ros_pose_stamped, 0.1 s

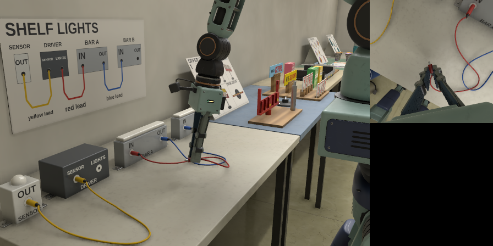R 435 -8 864, 11 12 -99, 70 -71 -1, 11. Base. Camera -6 778 1200, 50 -83 -27, -86 -52 0
pose: {position: {x: 0.4353, y: -0.0082, z: 0.8637}, orientation: {x: -0.923, y: -0.377, z: -0.076, w: 0.035}}
gripper: {position: 0.0110}
base: {forward: 0.0000, left: 0.0000, turn_left: 0.000}

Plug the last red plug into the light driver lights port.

pose: {position: {x: 0.4859, y: 0.0309, z: 0.8656}, orientation: {x: -0.964, y: -0.253, z: -0.080, w: 0.025}}
gripper: {position: 0.0000}
base: {forward: -0.0001, left: 0.0000, turn_left: 0.000}
